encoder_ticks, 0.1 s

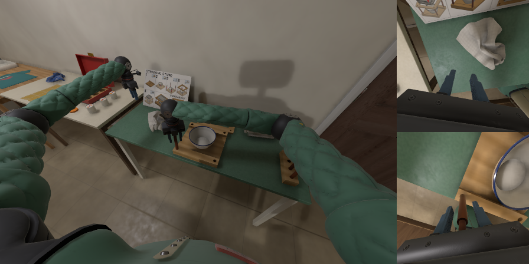R joints 72 9 -86 102 73 -94 68, 614 216 120, -1 0 -100, 40 -92 0, 45. L joints 69 56 -62 77 76 -97 -18, 880 566 202, 0 0 -100, -58 -81 0, 35. Torso joints 681. Base. Camera 145 19 682, 69 10 -71, 15 -99 0
2869,2148,1067,3209,2874,975,2826,45,2834,2686,1340,2924,2911,948,1841,35,681,0,0,2048

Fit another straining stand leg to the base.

2880,2147,1081,3216,2889,960,2831,45,2834,2686,1340,2924,2911,948,1841,35,681,0,0,2048
